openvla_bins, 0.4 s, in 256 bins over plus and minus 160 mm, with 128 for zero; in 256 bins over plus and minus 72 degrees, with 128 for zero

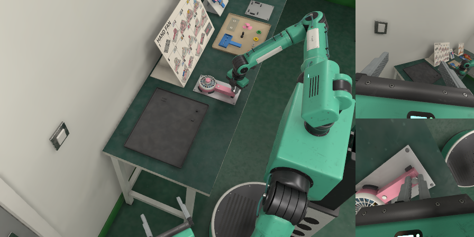R 304 -149 1858, -1 54 84, 67 62 -40, 15. L -49 281 1068, -41 -73 55, 90 -41 13, 110. Base. Camera 1526, 1 -54 -84

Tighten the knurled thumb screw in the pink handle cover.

127 128 128 127 174 198 22 128 128 128 128 128 128 255 128 128 128
